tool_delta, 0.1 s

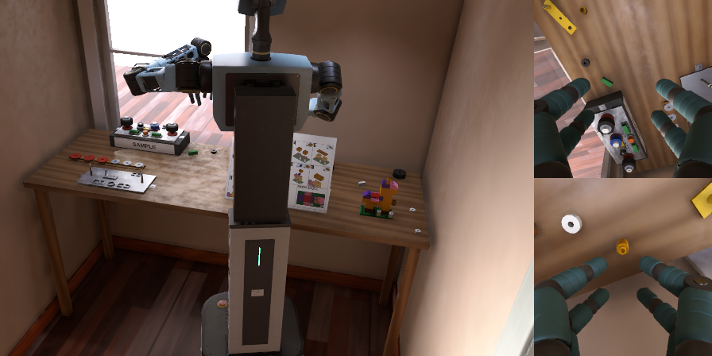R 98 1034 2086, 6 100 8, -81 0 58, 29, tips 18 -22 131, 19 23 131, -19 23 131, -19 -23 131. L -238 778 1972, 0 100 1, -54 1 -84, 62, tips 18 39 131, 19 -39 131, -19 -38 131, -19 38 131. Base. Camera 1904, 2 50 86, 100 -5 0

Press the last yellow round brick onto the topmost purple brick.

R499500505500500500501t500500500i500500500m500500500r500501500 L500500500500500500499t500500500i500500500m500501500r500499500 B500500500
